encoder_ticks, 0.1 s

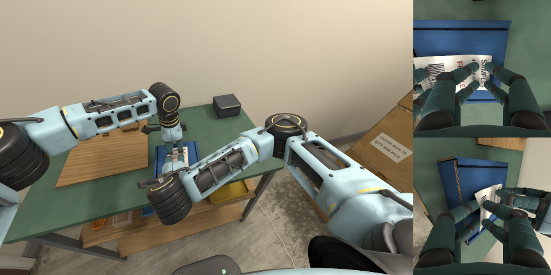R joints 77 14 -96 124 30 -108 108, 419 4 87, 74 -6 -67, 67 -5 74, 3, tips 18 -11 130, 19 8 129, -19 7 129, -19 -9 130. L joints 95 10 -99 75 95 -82 -120, 510 -2 76, 3 -1 -100, 100 -8 3, 8, tips 19 11 131, 19 -12 131, -19 -12 132, -19 11 131. Torso joints 672. Base. Head -15 47. Camera 131 -20 522, 66 -18 -73, -26 -97 0
2927,2211,951,3461,2384,819,3277,3,18,-11,130,19,8,129,-19,7,129,-19,-9,130,3129,2166,921,2904,3133,1111,680,8,19,11,131,19,-12,131,-19,-12,132,-19,11,131,672,0,0,2048,1879,2579

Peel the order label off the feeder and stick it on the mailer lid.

2927,2207,954,3469,2388,810,3280,7,18,-12,130,19,11,130,-19,9,130,-19,-11,130,3124,2167,917,2903,3128,1118,679,8,19,13,132,19,-12,132,-19,-11,132,-19,13,132,671,0,0,2048,1880,2579
